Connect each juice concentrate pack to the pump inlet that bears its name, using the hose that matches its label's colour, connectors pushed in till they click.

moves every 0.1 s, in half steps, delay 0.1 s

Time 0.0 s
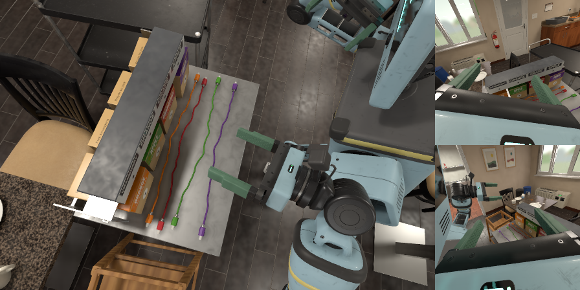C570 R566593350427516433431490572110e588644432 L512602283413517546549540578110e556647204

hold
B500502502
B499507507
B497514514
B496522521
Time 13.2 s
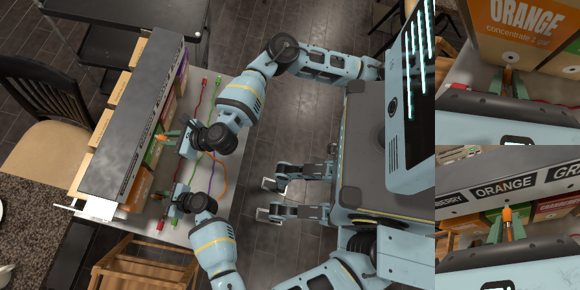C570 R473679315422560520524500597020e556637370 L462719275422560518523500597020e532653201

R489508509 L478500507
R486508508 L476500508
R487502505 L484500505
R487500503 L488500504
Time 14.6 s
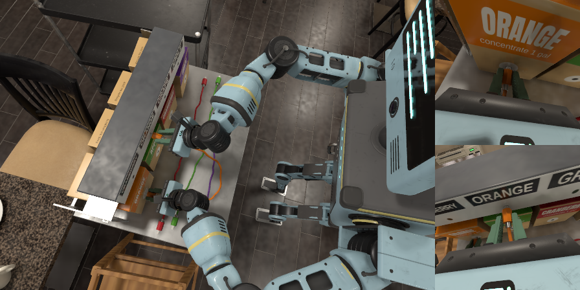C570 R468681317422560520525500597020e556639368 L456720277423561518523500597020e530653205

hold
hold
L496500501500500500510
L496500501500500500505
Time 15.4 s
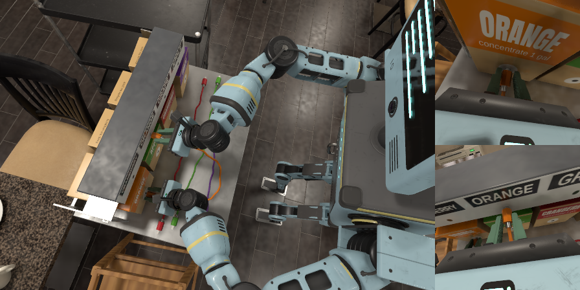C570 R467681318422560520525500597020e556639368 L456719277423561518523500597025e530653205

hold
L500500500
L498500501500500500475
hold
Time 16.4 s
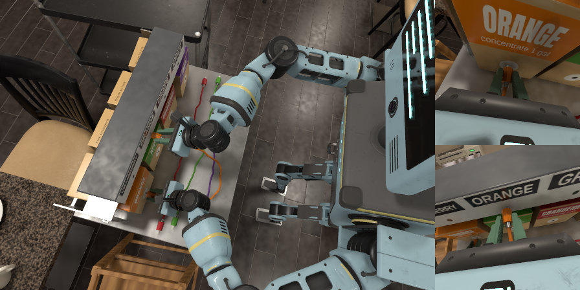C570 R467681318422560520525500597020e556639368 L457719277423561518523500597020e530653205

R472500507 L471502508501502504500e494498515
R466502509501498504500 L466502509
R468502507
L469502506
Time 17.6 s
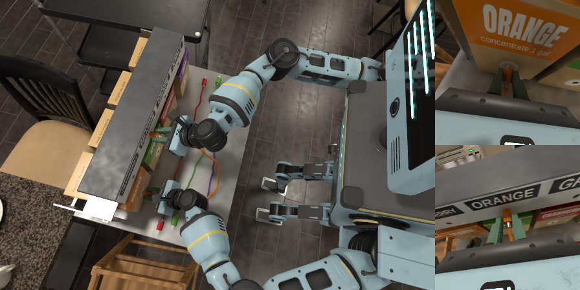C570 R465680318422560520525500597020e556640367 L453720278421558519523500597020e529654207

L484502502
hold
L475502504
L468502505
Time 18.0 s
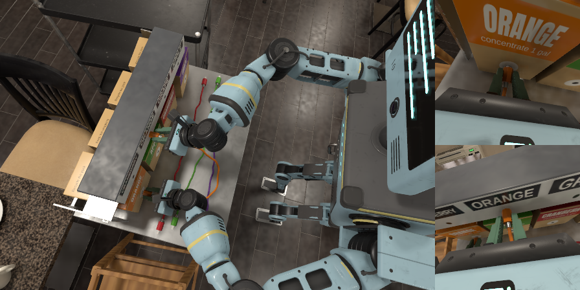C570 R465680318422560520525500597020e556640367 L453720278421558519523500597020e529655207

L465502504
hold
hold
L465500504499500496500
L465498504497500490500
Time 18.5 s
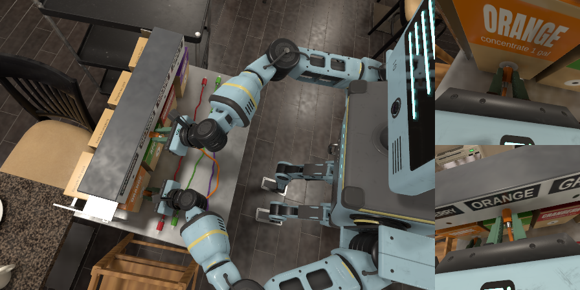C570 R465680318422560520525499597020e556640367 L453720278421559519523500597020e529654208

L467498506498500494500
hold
L475500504
hold
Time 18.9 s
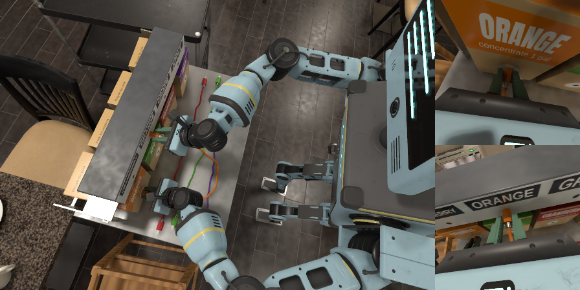C570 R465680318422560520525499597020e556640367 L452719278425564518523500597020e528652209

R480504503 L477500503
R492504499 L490500500501500502500
R503504498498500501500 L500500497
R505504496 L503500498e500494497
R505504496 L503500498e500494500
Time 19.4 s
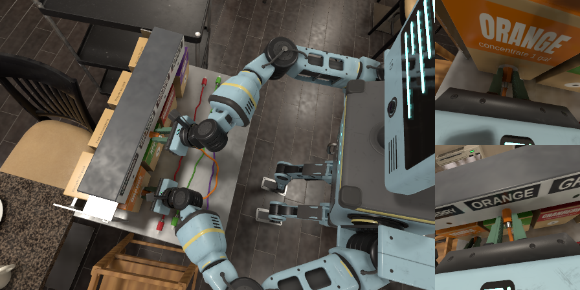C570 R465680318422559520525500597020e556639368 L452719278425564518523500597020e529652208

Le500498500
hold
R502500499500500500500
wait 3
R502498499
hold
hold
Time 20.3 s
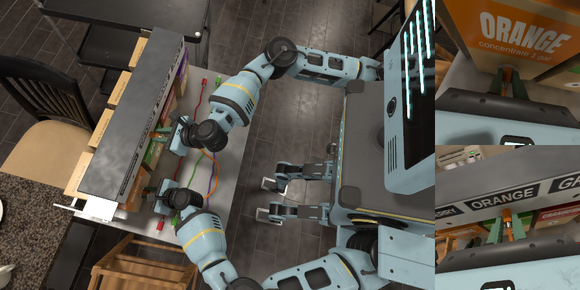C570 R465680318422559520525500597020e556639368 L452719278425563519524500597020e529651208

hold
R502500499500500500521 L505500496499500498516
hold
hold
hold
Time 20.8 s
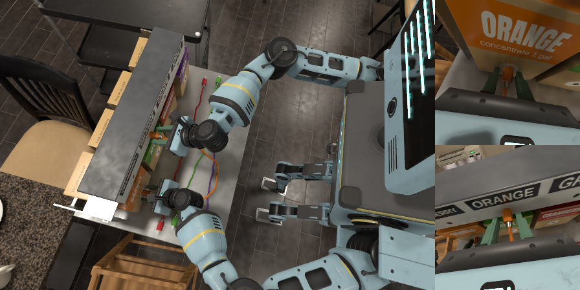C570 R466680318422559520525500597041e556639368 L453719278425564518524500597036e529651208

hold
R512490499 L509488498501500502500
R529472495499500498500 L525470496501500504500
R555458505499506498500 L545456483502490503500
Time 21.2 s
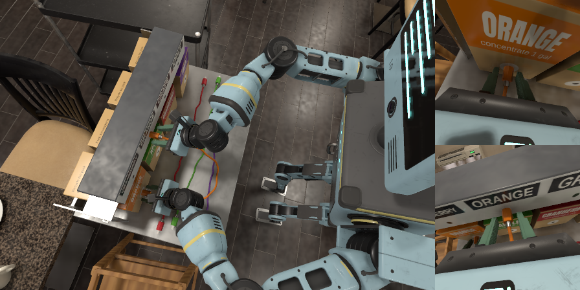C570 R467679318422559520525500597041e556638369 L454718278425563519524500597036e530649205

R581456528500518497500 L558448467504474499500e513474467
R582482563500534497500 L554454458503458495500e506474482
R564518598499548498500 L539470459504450492500e498484504
R546548617499554498500 L523490462504446489500e492494519
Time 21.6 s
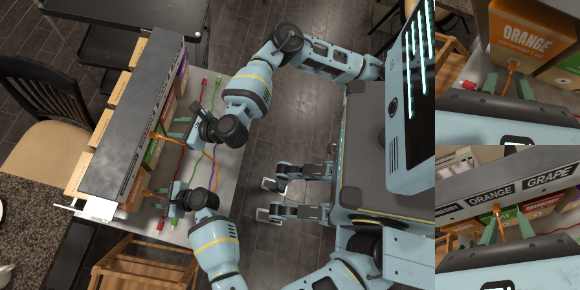C570 R481672324426560530537500593041e558633376 L464708272423563507507497600036e531645201

R538554620499556498500 L514496463504446489500
R540558619499556498500e509520534 L513500465503446488500
R540556619499556498500e511504530 L512502463503446488500
R540556619500556497500e512498529 L510504467506446488500
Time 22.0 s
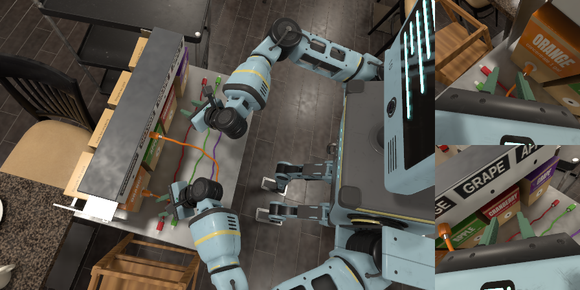C570 R491683349443561556571501571041e560638385 L468707263431570480467495594036e530645205

R540556616500554497500e511502527 L508508468506446488500
R542558615499554498500e510504525 L505516468503448488500
R540554613500554500500e511514527 L504516469504448489500
R538558610500554500500e511532527 L497532470504448489500
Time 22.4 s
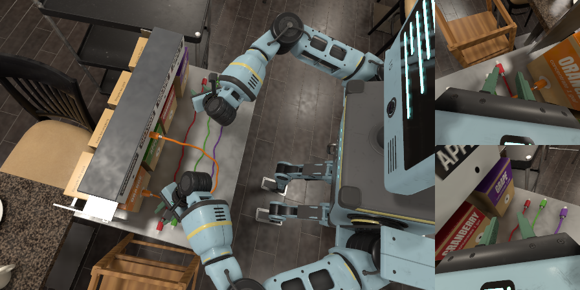C570 R499695375471561573593500537041e563638391 L470709256450576459433496574036e528647211

R534564605499554498500 L486554473503450490500
R521576595499550498500 L481560479501460494500
R503592579500542500500 L481550489502478499500
R492582555500530500500 L485530497500492500500
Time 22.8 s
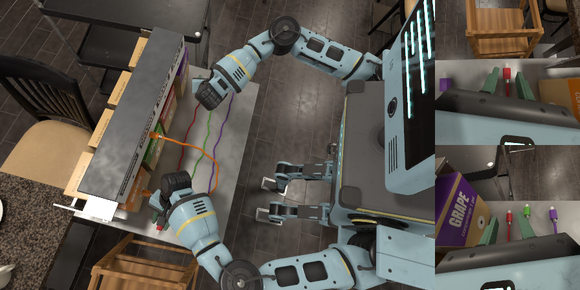C570 R506712400505562579600500494041e564651394 L467720250474580446410500543036e526655221

R487558528500516500500 L493512498
R487530510500506500500
R493512501
hold
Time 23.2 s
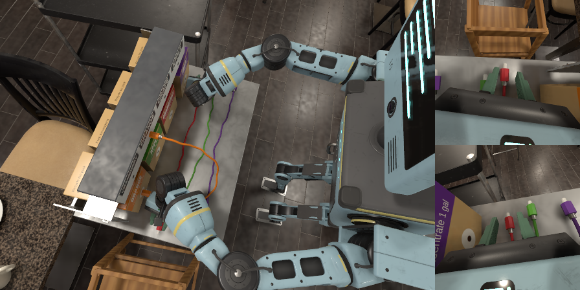C570 R504722406515561578598500482041e562658389 L466722250475580446409500542036e526656222

hold
R500500500 L500500500500500500496
R500506500 L503506500498496501500
R499512498501498502500 L506514498497494502500
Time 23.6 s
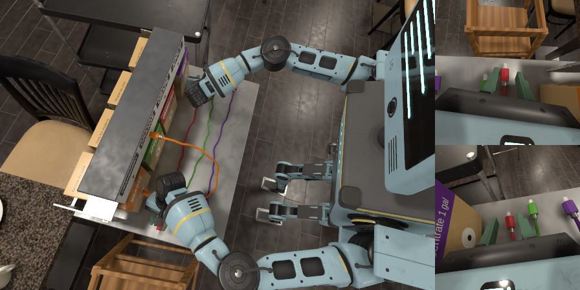C570 R504723405514561578598500482041e562658389 L466722250475580445409500542032e526656222

R499524498 L504526499498496501500
R500532500 L502532499
R500532500 L501532502
R499524498 L500524500
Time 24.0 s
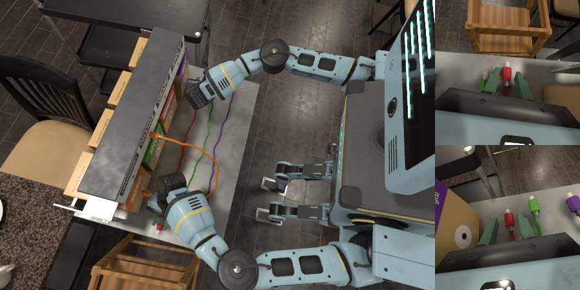C570 R504727405513561578599500483041e562661387 L467727250476579444408500539032e526659224

R499512498 L500512500
hold
hold
R498500501500500500460 L500504500500500500468
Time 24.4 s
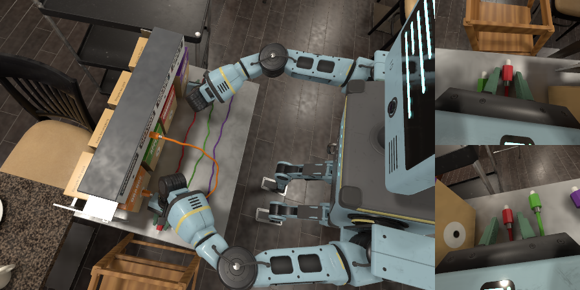C570 R504731405513561578599500483041e562663386 L467730250476579444408499539032e526661224

hold
hold
hold
hold
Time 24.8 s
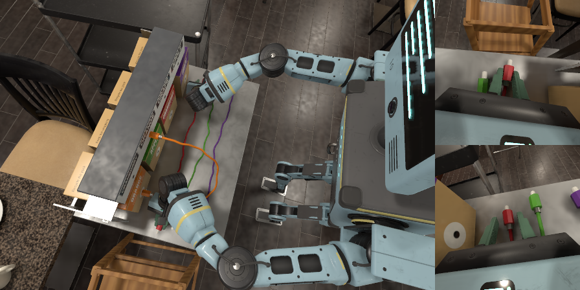C570 R504730405513561578599501483041e562663386 L467730250476579444408499539020e526661225

hold
hold
hold
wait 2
R508476497 L503478500
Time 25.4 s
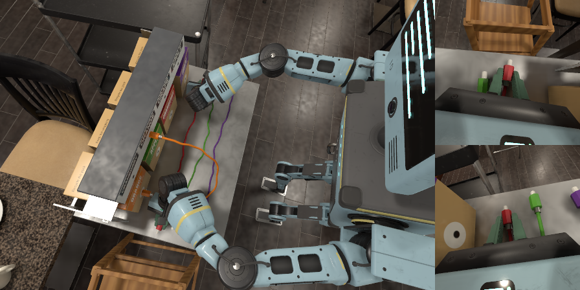C570 R504730405513561578599501483020e562663386 L467730250476579444408499539020e526661225

R517450492500498500500 L507450499500502500500
R530426489498492501500 L524422499500506500500
R543416484500488500500 L540416496499508498500
R551418481500480500500 L553422499498514501500e508450448
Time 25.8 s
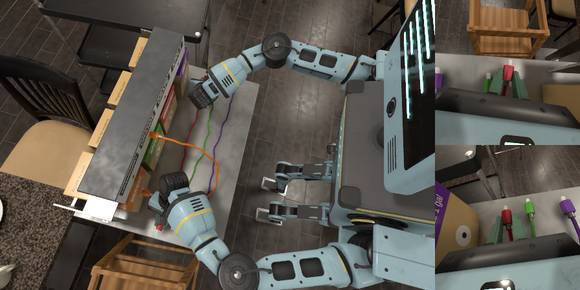C570 R507721404510561578599501486020e564656394 L469721250474579445409499541020e526655220

R556432477500472497500e534434557 L561436503498524501500
R560440476500466497500e533426545 L568444505497532500500
R566444471502460499500e541428546 L576444509496538501500
R573446466500454500500e549440546 L583442511495544504500
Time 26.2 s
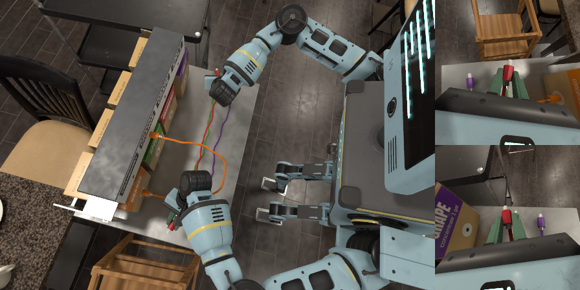C570 R520704398491561579599501511020e574637409 L484705251462578450419499559020e530644205

R570450460500452497500 L579444517497548502500
R560454453502450499500 L567446521497550500500
R543464438502448499500 L545454525497550500500
R521468423502448499500 L519454531497550500500
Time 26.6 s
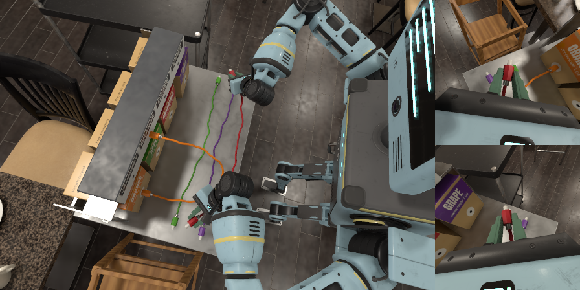C570 R535693389463561570589501546020e582628416 L500693255445576465446499584020e534637197

R489478405502450499500e477476467 L491460537500550497500
R462488390500454500500e458478449 L472464542502550496500e512484480
R447496384499456498500e453490443 L453468547501550494500e509482485
R438502388500458500500e454498442 L437466552502550496500e507484492
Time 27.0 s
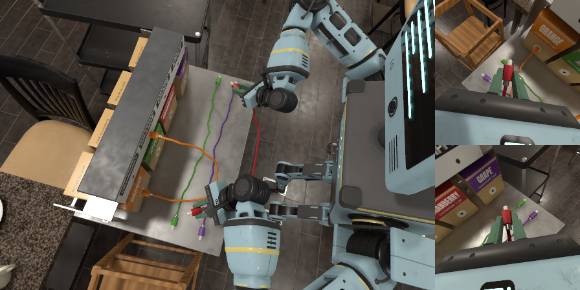C570 R531689367441561553567500575020e575624406 L497684263437577487480500598020e536633193

R428522401500460500500e458512446 L421476554502548496500e501494502
R419540416500464500500e461524454 L408484554502546496500e490498513
R414560445500468500500e473546475 L397496553502536496500e492500509
R411576473498474501500 L396506546502524499500
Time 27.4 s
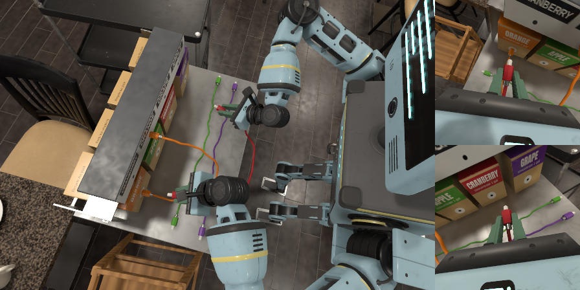C570 R515695347429561535543499590019e567629396 L479679274439579509515500599020e535632197

R408582496497478500500 L420506534500514500500
R409582507500482500500 L450508521
R406574516500486500500e490548487 L477506506501502502500
R405564518498488501500e490542485 L493502501
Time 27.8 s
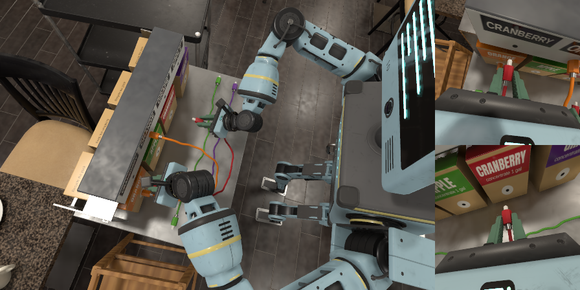C570 R495712346425561524530500596019e564641394 L464680281441579515524500597020e531634203

R425542518498490501500e493532488
R452528517e494520489
R476506511e497504492
R494506505500500500500e500504500
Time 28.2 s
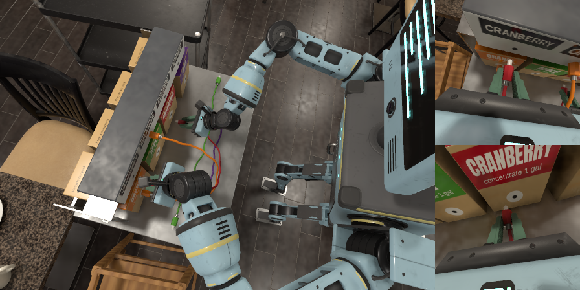C570 R481719349423561519524500597019e563645391 L464680281440578515524500597020e531633203

hold
R500500503 L500500500
hold
hold
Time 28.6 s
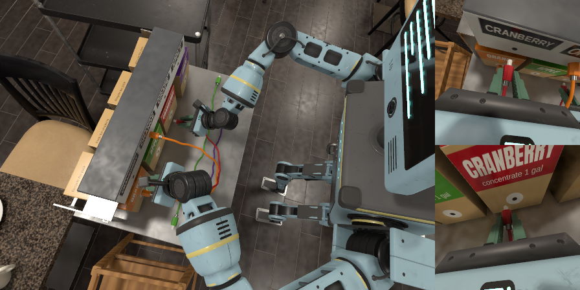C570 R481720349423561519524500597019e563646392 L464680281440579515524500597020e531634203

hold
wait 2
R499502511 L486498508499500498500
R497506522 L475496514
R497508528 L481496512499500498500
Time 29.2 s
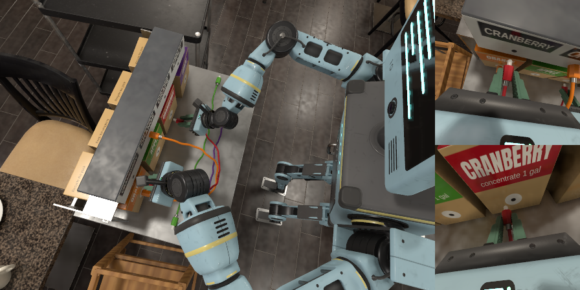C570 R481720351423561519524500597019e563646392 L462680281441579515524500597020e531634204

R496506524502500499500 L492498503
R492502516 L494498502
R489500506 L490498503
R488500504 L488500504
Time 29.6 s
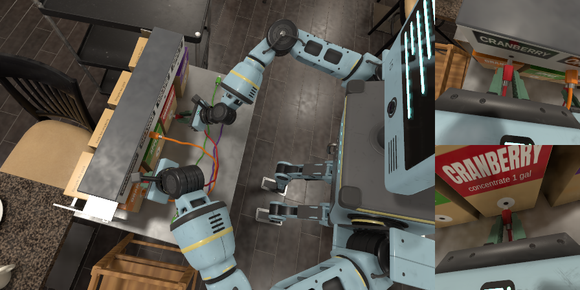C570 R479721355423561520524499597019e564647394 L459680283441579515524500597020e530634208

R487500503 L485502504
R485500504 L485500504
R485498504 L487500503
R487500500498500501500
